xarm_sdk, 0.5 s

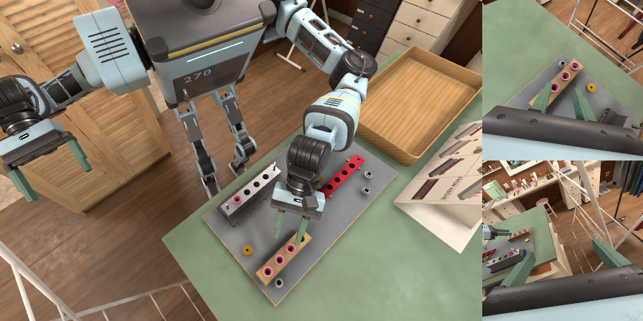R 363 -457 249, 87 12 -48, 9 -99 -8, 110. L 662 -55 100, 47 -47 -75, -70 -71 0, 40. Base. Camera 761 -201 702, -48 20 -85, 46 89 -5
right.set_servo_cartesian([363.1, -456.6, 248.6, -170.5, -60.6, -3.2])
right.set_gripper_position(850)
left.set_servo_cartesian([662.0, -55.4, 100.0, 179.9, -41.5, -44.4])
left.set_gripper_position(312)
base.move(0.0, 0.0, 0.0)

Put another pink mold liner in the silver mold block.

left.set_servo_cartesian([678.3, -48.1, 96.6, 179.9, -41.5, -45.4])
